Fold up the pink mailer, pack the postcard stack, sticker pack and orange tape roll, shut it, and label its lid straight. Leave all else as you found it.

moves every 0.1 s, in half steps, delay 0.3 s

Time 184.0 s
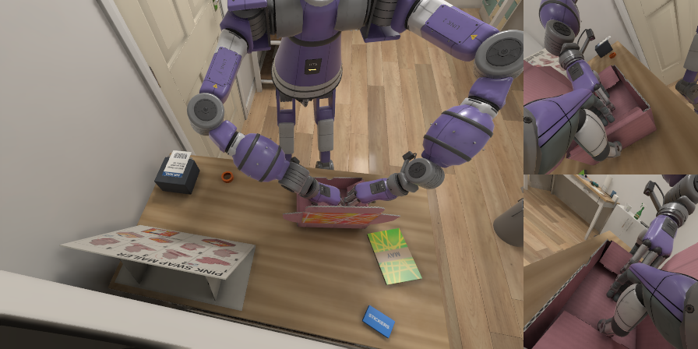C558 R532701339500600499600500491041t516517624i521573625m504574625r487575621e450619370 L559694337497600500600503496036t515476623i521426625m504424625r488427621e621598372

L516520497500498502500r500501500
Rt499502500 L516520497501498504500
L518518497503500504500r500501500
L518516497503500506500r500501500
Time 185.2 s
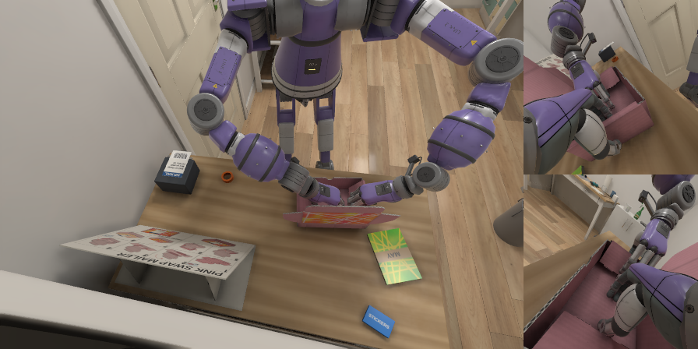C558 R532701339500600499600500491041t516518624i521573625m504574625r487575621e450619370 L561696336486599500599514496037t515474623i521423625m504421625r488423622e626606377

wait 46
L511514496
L511516496
hold
L512514498502500498500
hold
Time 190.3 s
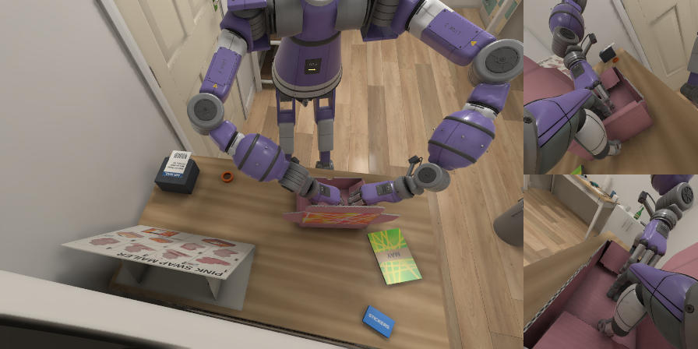C558 R532701339500600499600500491041t516518624i521573625m504574625r487575621e450619370 L561696336486599500599514496038t515474623i521422625m504421625r488422622e626606377

hold
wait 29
R497500505
R497478505
R500456500500500498500
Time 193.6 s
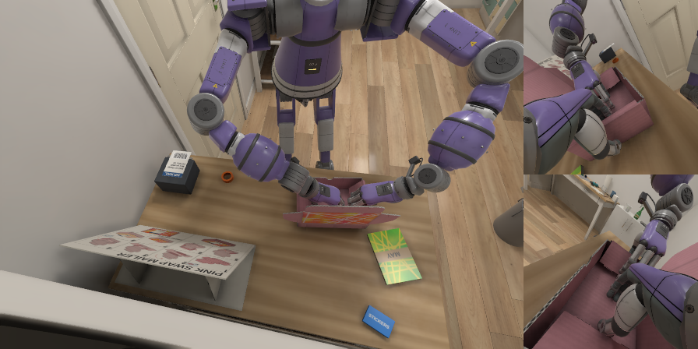C558 R532701339500600499600500491041t516518624i521573625m504574625r487575621e450619370 L561696336485599501599515495037t515474623i521422625m504421625r488422622e626607377

R498444500499506496500t500498500i500501500m500501500 Lt500499500r500501500
R494440503499516494500 Li500503500m500501500r500501500
R492436501499528492500t500492501i500502500m500502500r500502500
R492448501499534494500t500484501i500507500m500507500r500508500 Lt501497499r500501500
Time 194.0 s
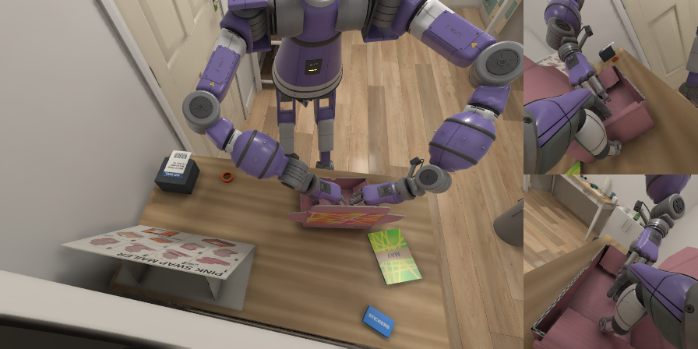C558 R532695340501600499600499491037t515523624i521574625m504575626r487575621e448616370 L563697336486599501599514496035t515475624i521426625m504424625r488423622e626607377

R493464505499538496500t500477500i500512500m500512500r500513500 Lt500499500m500503500
R500482508499538496500t500482499i500516500m500516499r500516500 Lt501496500i500505500m500503500r500502500
R500494510499538496500t500485499i500515500m500517499r500517500 Lt500494499i500506499
R500500508497538496500t500486499i500514500m500517499r500517500 Lt501492498i500506499m500503499r500502500
